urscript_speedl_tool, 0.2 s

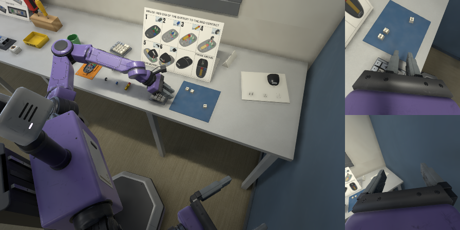R 108 473 72, 87 7 49, 50 -6 -87, 94. L -63 843 636, 65 76 -7, -10 0 -99, 23. Camera 915, -5 85 52, 100 6 0

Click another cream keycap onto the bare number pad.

speedl(in_tool([0.000, 0.000, 0.000, 0.00, 0.00, 0.00]), a=5) # right
rq_move(0) # right
speedl(in_tool([0.099, 0.020, 0.077, 0.70, -0.01, -0.83]), a=5) # left
rq_move(193) # left
